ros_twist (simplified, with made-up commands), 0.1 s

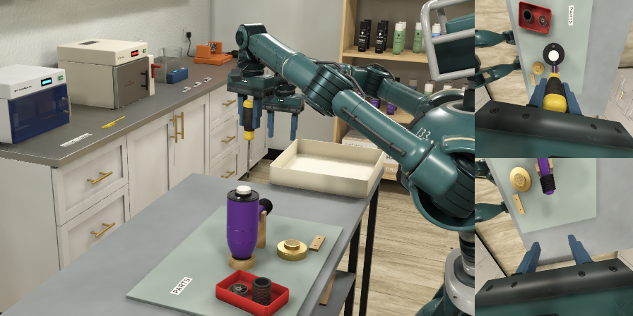R 501 -279 1111, 0 0 -100, 100 -8 0, 55. L 531 -36 1210, 0 0 -100, 93 -36 0, 29. Base. Camera 149 1352 1622, 27 -90 -33, -96 -29 2

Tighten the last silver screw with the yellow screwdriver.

right_twist: {linear: {x: 0.000, y: 0.000, z: 0.000}, angular: {x: 0.00, y: 0.00, z: 0.00}}
right_gripper: {position: 0.055}
left_twist: {linear: {x: 0.000, y: 0.000, z: 0.000}, angular: {x: 0.00, y: 0.00, z: 0.00}}
left_gripper: {position: 0.001}
cmd_vel: {linear: {x: 0.000, y: 0.000}, angular: {z: 0.00}}
